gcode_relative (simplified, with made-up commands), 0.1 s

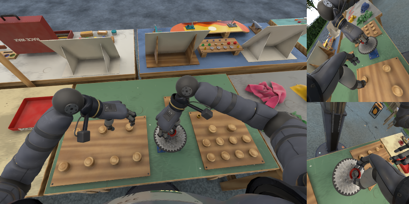R 349 -98 173, 5 -19 -98, -56 81 -19, 28, tips 13 27 124, 24 70 125, 6 70 124, -10 43 56, -22 42 51. L 367 99 223, 0 0 -100, -29 96 0, 60, tips 15 -9 124, 24 -84 125, 6 -84 125, -10 -41 66, -21 -39 60. Base. Head -5 55. Camera 122 -6 720, 57 -5 -82, -8 -100 0

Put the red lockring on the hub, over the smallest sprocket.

T1 G91 G1 X0.5 Y0.0 Z-0.5 A0.0 B0.1 C-2.6 S13.2
T2 G91 G1 X0.0 Y0.0 Z0.0 A0.0 B0.0 C0.0 S60.2
